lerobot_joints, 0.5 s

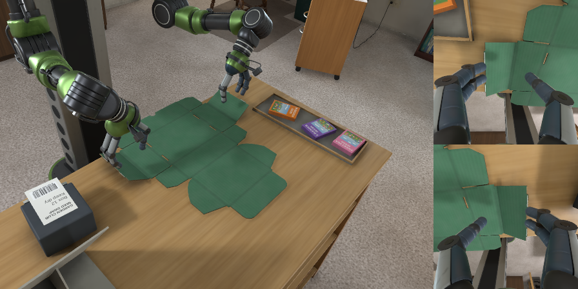R joints 9 11 96 45 -107 96, 529 -208 78, 2 5 -100, -2 -100 -5, 65, tips 0 -42 145, 12 41 146, -12 41 146. L joints 9 12 95 45 -107 96, 530 208 79, 2 -5 -100, 2 -100 5, 66, tips 0 42 146, 12 -41 147, -12 -41 147. Torso joints 692. Base. Camera 1101 -571 746, -45 57 -68, 73 68 9
{"right_j1.pos": 8.9, "right_j2.pos": 11.2, "right_j3.pos": 95.8, "right_j4.pos": 45.0, "right_j5.pos": -106.8, "right_j6.pos": 95.6, "right_grip.pos": 52, "right_thumb_x.pos": 0.0, "right_thumb_y.pos": -41.8, "right_thumb_z.pos": 145.4, "right_index_x.pos": 11.5, "right_index_y.pos": 40.8, "right_index_z.pos": 146.3, "right_middle_x.pos": -11.5, "right_middle_y.pos": 40.6, "right_middle_z.pos": 146.3, "left_j1.pos": 8.8, "left_j2.pos": 11.5, "left_j3.pos": 95.5, "left_j4.pos": 45.0, "left_j5.pos": -106.9, "left_j6.pos": 95.5, "left_grip.pos": 52, "left_thumb_x.pos": 0.0, "left_thumb_y.pos": 42.1, "left_thumb_z.pos": 145.6, "left_index_x.pos": 11.5, "left_index_y.pos": -40.8, "left_index_z.pos": 146.6, "left_middle_x.pos": -11.5, "left_middle_y.pos": -40.7, "left_middle_z.pos": 146.5, "t1.pos": 692.5, "forward.pos": 0.0, "left.pos": 0.0, "turn_left.pos": 0.0}

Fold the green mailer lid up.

{"right_j1.pos": 8.9, "right_j2.pos": 11.2, "right_j3.pos": 95.9, "right_j4.pos": 45.0, "right_j5.pos": -106.8, "right_j6.pos": 95.6, "right_grip.pos": 52, "right_thumb_x.pos": 0.0, "right_thumb_y.pos": -42.0, "right_thumb_z.pos": 145.4, "right_index_x.pos": 11.5, "right_index_y.pos": 40.9, "right_index_z.pos": 146.3, "right_middle_x.pos": -11.5, "right_middle_y.pos": 40.6, "right_middle_z.pos": 146.2, "left_j1.pos": 8.8, "left_j2.pos": 11.4, "left_j3.pos": 95.6, "left_j4.pos": 45.0, "left_j5.pos": -106.9, "left_j6.pos": 95.6, "left_grip.pos": 53, "left_thumb_x.pos": 0.0, "left_thumb_y.pos": 42.3, "left_thumb_z.pos": 145.6, "left_index_x.pos": 11.5, "left_index_y.pos": -40.8, "left_index_z.pos": 146.5, "left_middle_x.pos": -11.5, "left_middle_y.pos": -40.8, "left_middle_z.pos": 146.5, "t1.pos": 692.5, "forward.pos": 0.6, "left.pos": 0.0, "turn_left.pos": 0.0}
